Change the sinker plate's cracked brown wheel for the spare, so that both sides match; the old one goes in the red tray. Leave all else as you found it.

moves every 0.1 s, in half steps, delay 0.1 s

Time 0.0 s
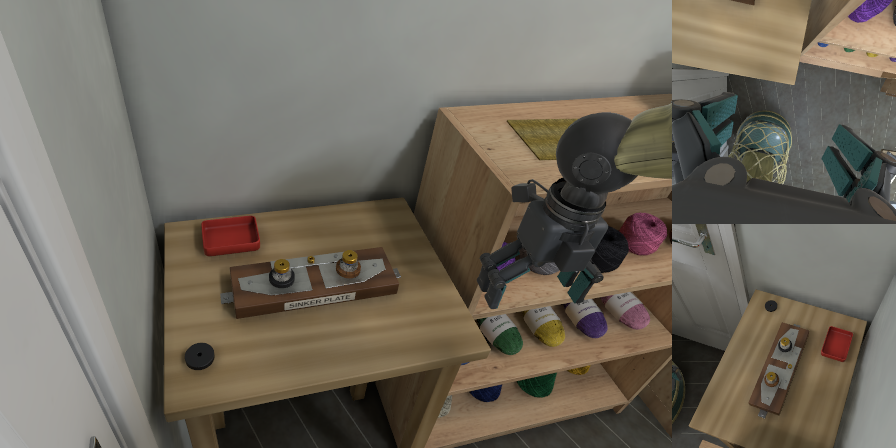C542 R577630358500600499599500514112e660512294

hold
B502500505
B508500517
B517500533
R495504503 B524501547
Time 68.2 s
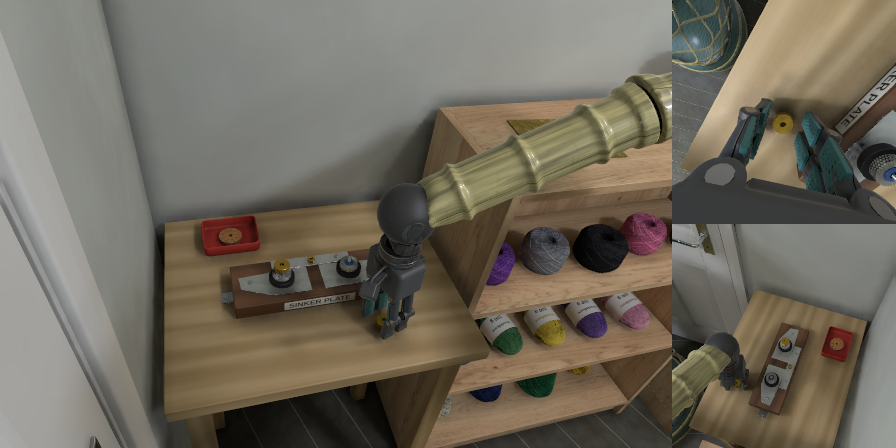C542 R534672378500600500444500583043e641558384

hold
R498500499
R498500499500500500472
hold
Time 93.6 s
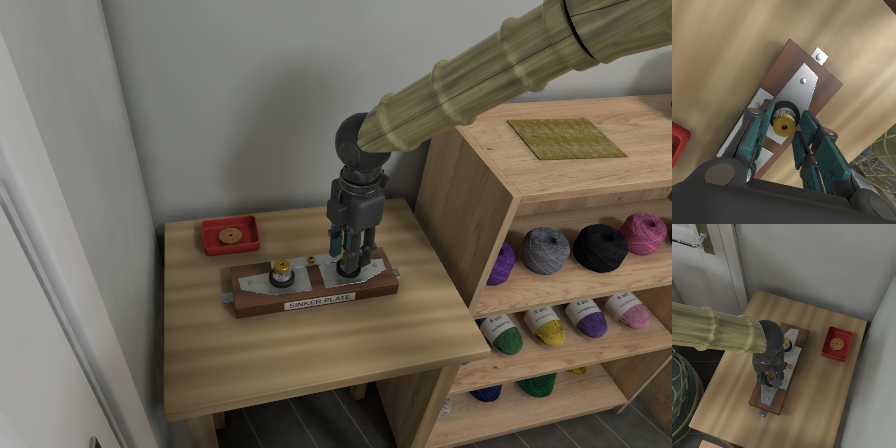C542 R518658401500600500564500423036e592521348

R498500499498390499500
R500500500500390500500e565540558
R500500500500390500500
R500500500498390499500e555546554
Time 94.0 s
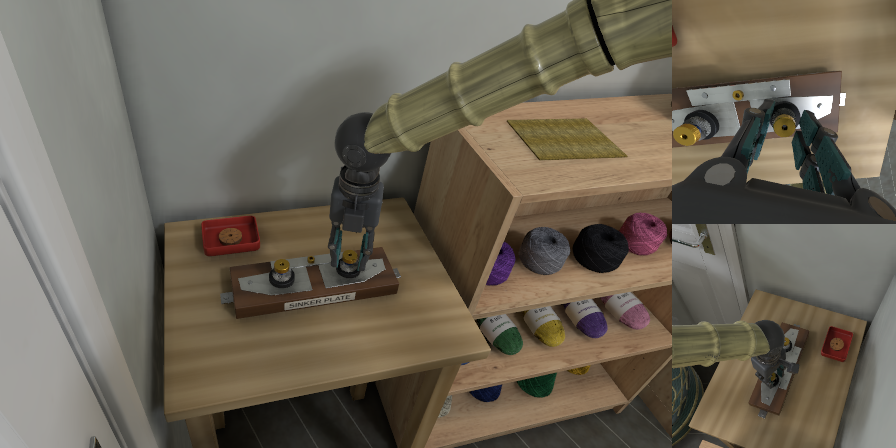C542 R518658401500600500600500496036e606528360

R498502499498390499500
R498502499500390500500e550550548
R499500497500390500500
R500500500500388500500e540550541
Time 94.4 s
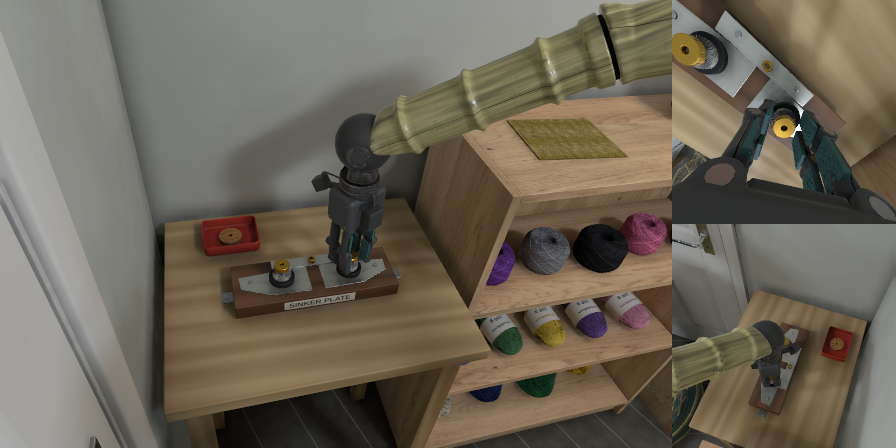C542 R518658401500600500570500571036e617538371

R498500499498390499500
R498502499498390499500e531550536
R498500499500388500500
R500500500500388500500e529546529
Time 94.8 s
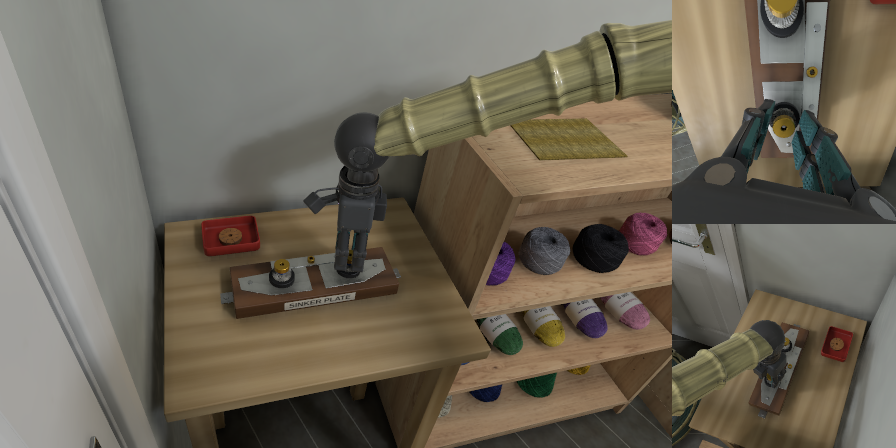C542 R518658401500600500495500600036e625548379

R499500497500390500500
R499502497500390500500e522544524
R500500500500392500500
R500500500500394500500e515540520
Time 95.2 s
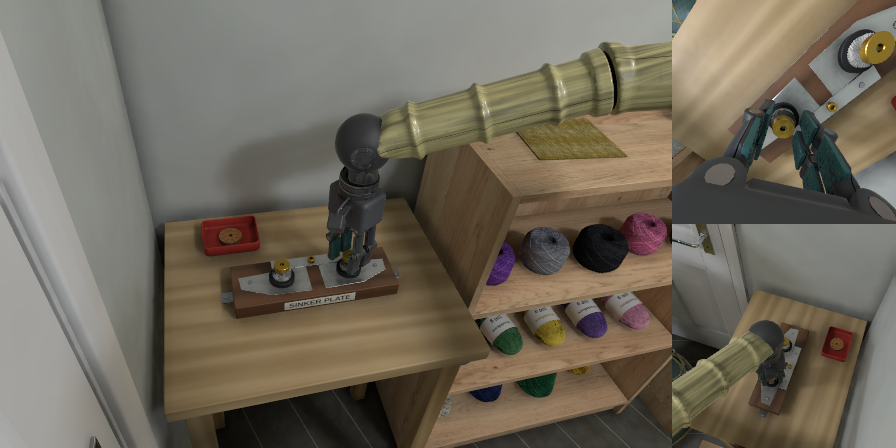C542 R518658401500600500423500563036e630558385

R498500499501394498500
R498502499499394497500e510536517
R498500499498394499500
R500500500498394499500e512534515
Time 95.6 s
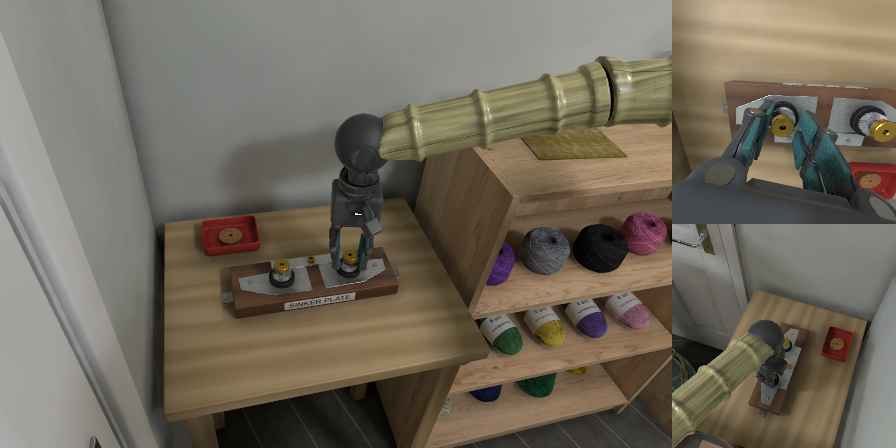C542 R518658401500600500401500489036e633566389

R500500500500394500500
R499500497500396500500e509528511
R499500497500426500500
R500500500500468500500
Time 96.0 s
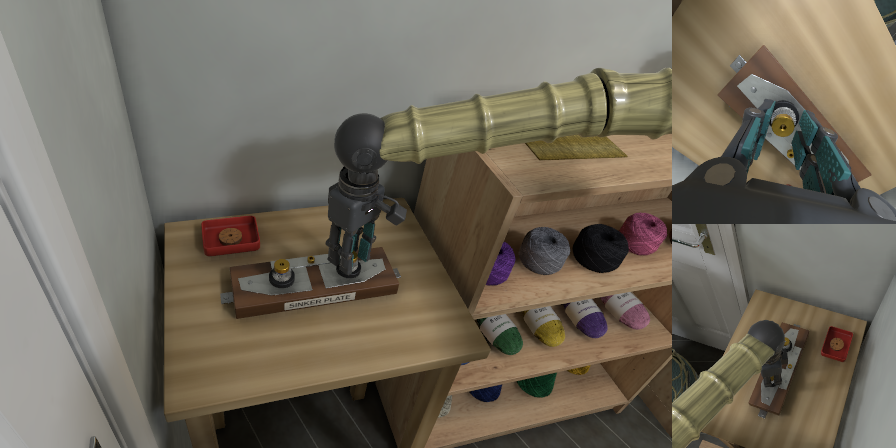C542 R518658401500600500438500422036e635572392

R500500500
R498500499500500500478
hold
hold
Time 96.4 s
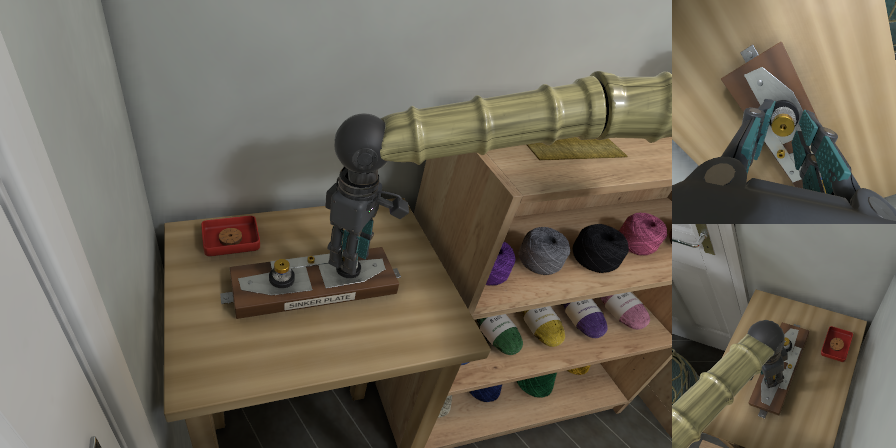C542 R518658401500600500450500413034e635573392

hold
R498498499500502500500
R498500499500532500500
R498500499500574500500e494484494
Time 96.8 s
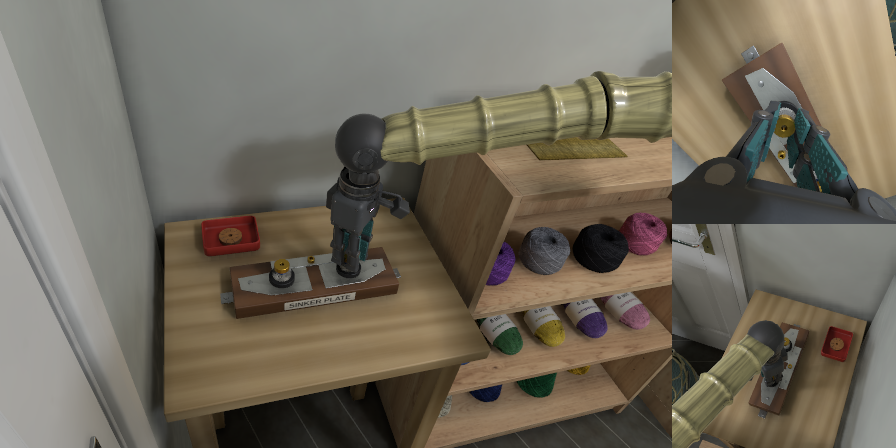C542 R519658401500600500449500414022e635573392

R497500498500600500500
R497500498499608502500e491472489
R497500498502608501500
R497500498502608501500e490468486
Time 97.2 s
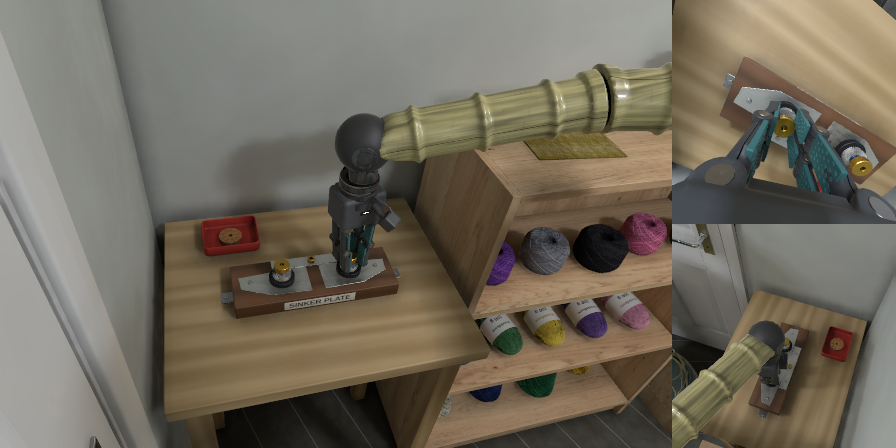C542 R519658401500600500407500462022e634568390

R498500499502608501500
R498500499502608501500e487466484
R498500499502608501500
R497500498502608501500e485464480
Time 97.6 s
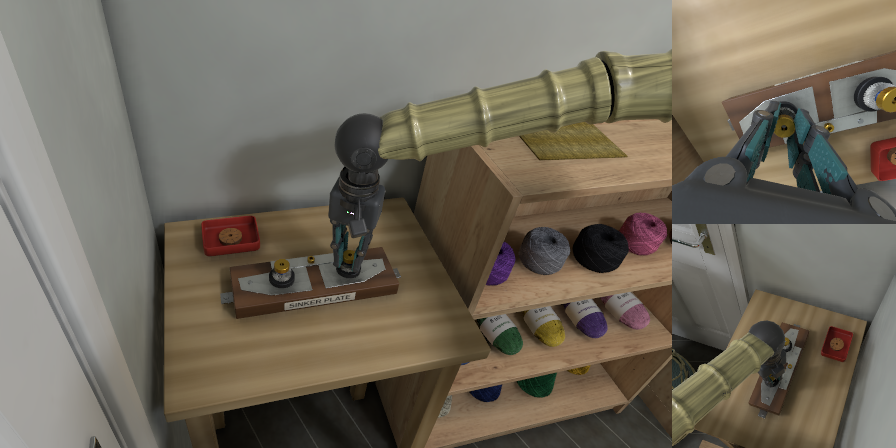C542 R519658401501600500408501540022e631561387

R498500499502608501500
R498500499502608501500
R498500499502606501500e478458476
R498500499502606501500
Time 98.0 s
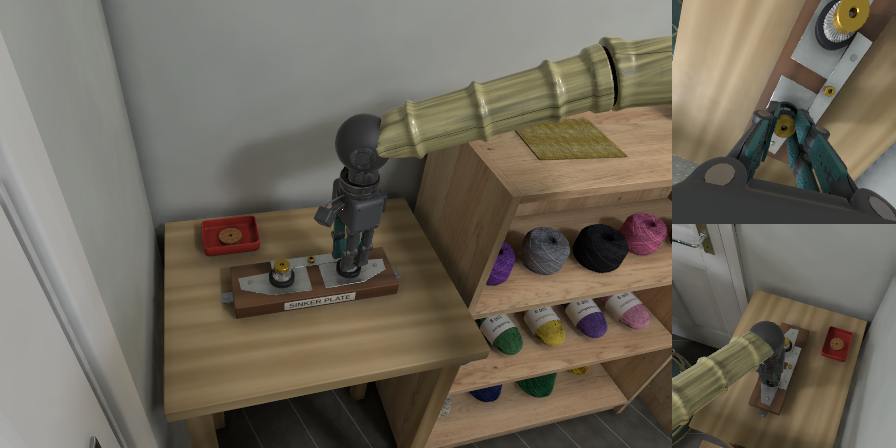C542 R519658401500600500465500594022e627552382

R498500499502606501500e472456469
R498500499502606501500
R498500499502606501500e464454464
R498500499500608500500
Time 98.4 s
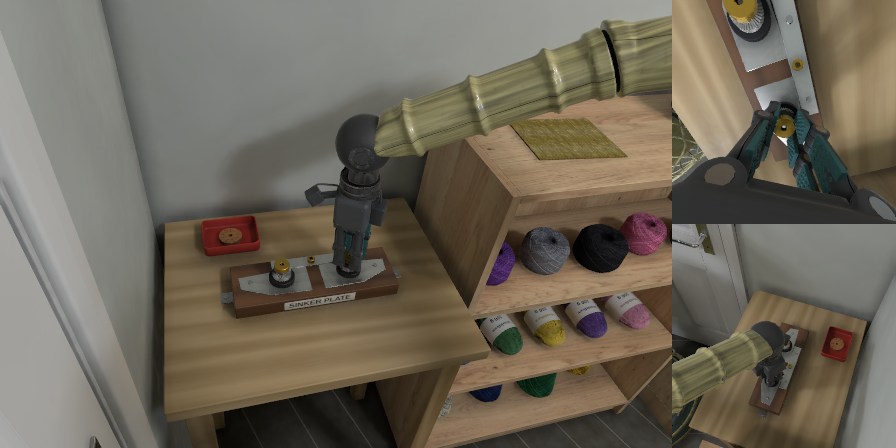C542 R519659401500600500543500590022e621543376

R498500499500608500500e456454458
R498500499503606499500
R498500499500606500500e450456452
R498500499500606500500e447460453
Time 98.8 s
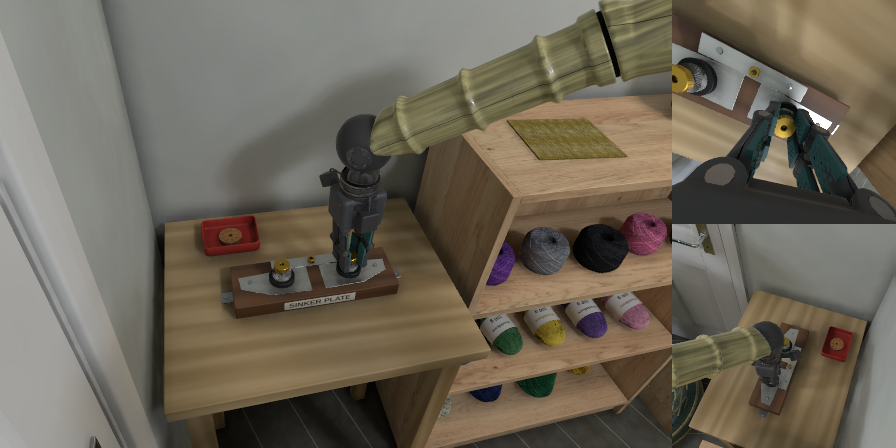C542 R518659401500600500595500532022e612533366

R500500500501606498500
R500500500502606501500e440464445
R500500500502606501500
R500500500500606500500e434472444
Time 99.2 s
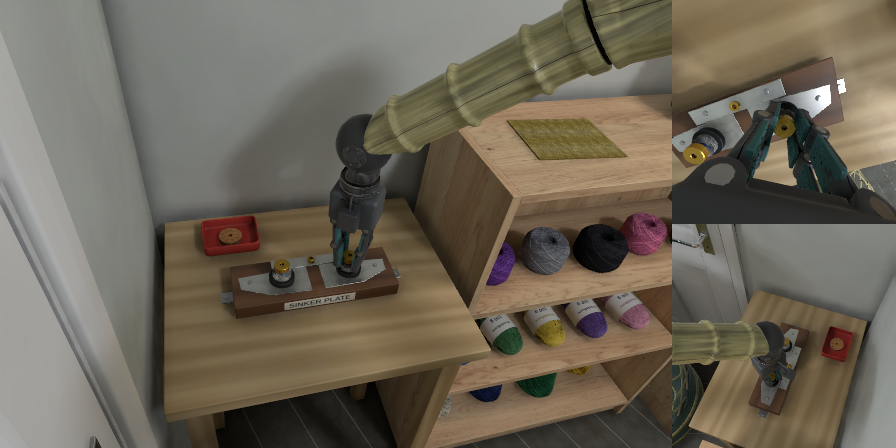C542 R518659401500600500589500454022e600525356

R500498500501606498500e434476444
R500498500501606498500
R500498500503606499500e429484440
R500498500503606499500
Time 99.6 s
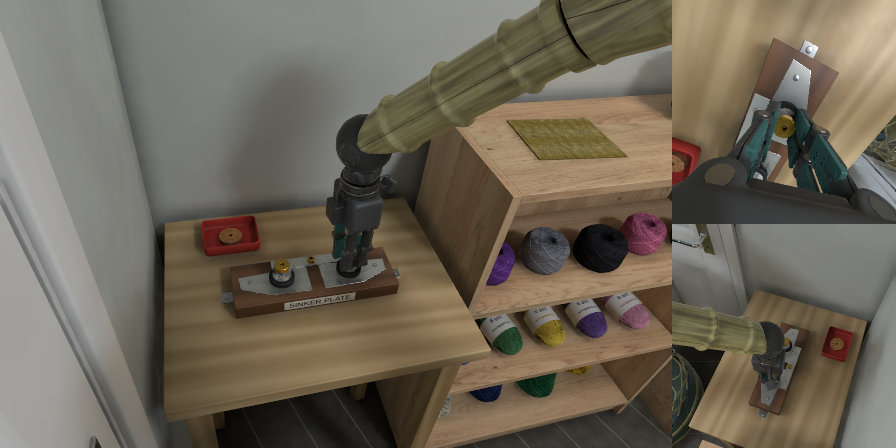C542 R518659401500600499530499404022e587520344

R500498500500606500500
R500498500500606500500e428500442
R500498500501576498500
R500498500503534499500
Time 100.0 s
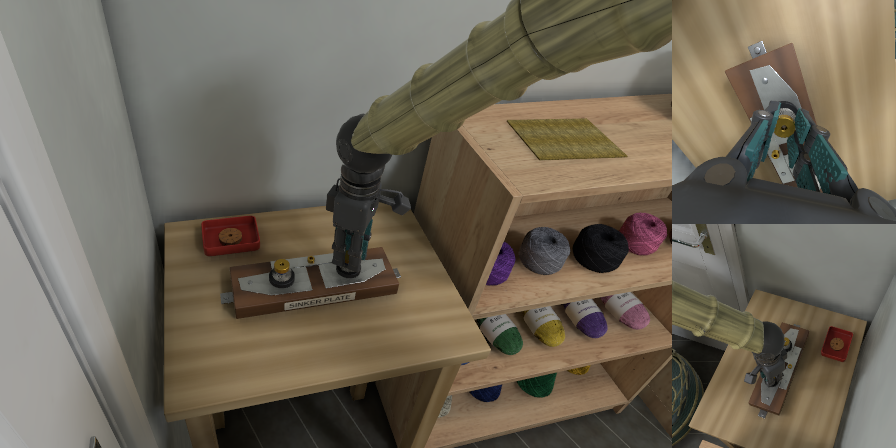C542 R518659401500600499453499411022e572518332

hold
R500498500500506500500
hold
R500498500500504500519
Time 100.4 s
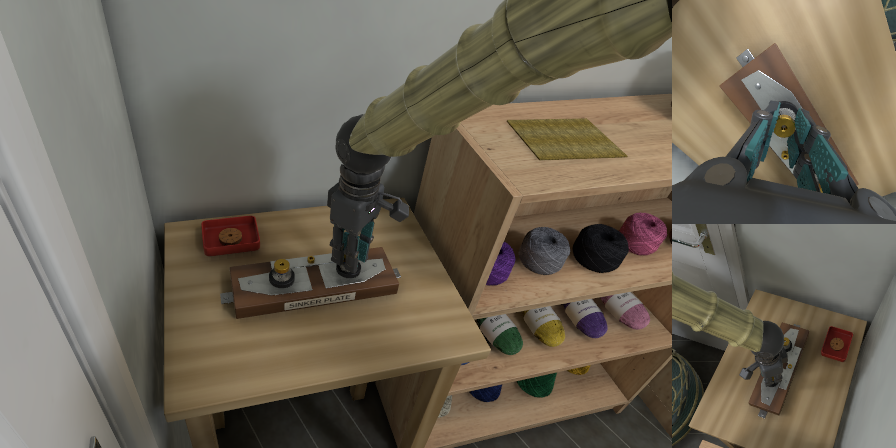C542 R518659401500600500442500419023e569519329

hold
hold
hold
hold
